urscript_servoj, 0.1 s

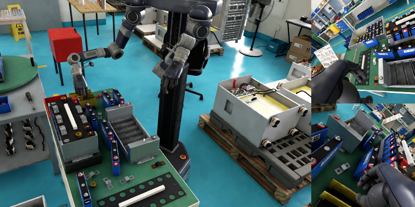R joints 72 31 -58 71 63 -82 -83, 442 -339 111, 0 0 -100, 49 87 0, 13, tips 15 33 124, 23 61 126, 6 61 125, -10 40 66, -21 39 60. L joints -42 39 59 130 -21 -112 -37, 412 230 355, 0 0 -100, -100 0 0, 40, tips 15 -19 124, 24 -74 126, 6 -74 125, -10 -40 66, -21 -39 59. Torso joints 750. Base. Camera 1357 713 962, -72 -42 -55, -53 84 6
servoj([1.2576, 0.5458, -1.0101, 1.2306, 1.0989, -1.4387, -1.4439]) # right
rq_move(221) # right
set_thumb([0.015, 0.033, 0.124]) # right
set_index([0.023, 0.061, 0.126]) # right
set_middle([0.006, 0.061, 0.125]) # right
set_ring([-0.010, 0.040, 0.066]) # right
set_little([-0.021, 0.039, 0.060]) # right
servoj([-0.7252, 0.6863, 1.0306, 2.2645, -0.3749, -1.9561, -0.6484]) # left
rq_move(149) # left
set_thumb([0.015, -0.019, 0.124]) # left
set_index([0.024, -0.074, 0.126]) # left
set_middle([0.006, -0.074, 0.125]) # left
set_ring([-0.010, -0.040, 0.066]) # left
set_little([-0.021, -0.039, 0.059]) # left
set_torso([0.750])
set_base([0.000, 0.000, 0.0000])

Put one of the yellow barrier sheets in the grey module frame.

servoj([1.2542, 0.5423, -1.0095, 1.2150, 1.0975, -1.4283, -1.4566]) # right
set_index([0.024, 0.061, 0.126]) # right
rq_move(148) # left
set_index([0.023, -0.074, 0.125]) # left
set_middle([0.006, -0.075, 0.126]) # left
set_base([0.000, 0.000, -0.0001])
